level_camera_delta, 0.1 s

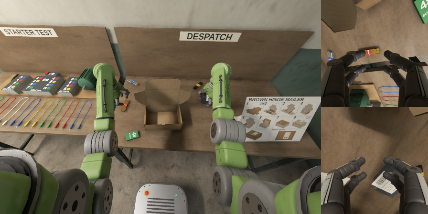R 300 616 520, 1 99 10, -38 -9 92, 37, tips 18 -26 147, 18 27 147, -18 27 146, -18 -26 147. L -246 584 504, 2 98 22, -38 21 -90, 37, tips 18 27 146, 18 -26 146, -18 -26 147, -18 26 146. Base. Camera 1557, 0 80 61, 100 0 0

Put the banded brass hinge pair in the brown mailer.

R526498513495467494499i500500500m500500500r500500500 L484501534497539508499i500500500m500500500r500501500 B500500500
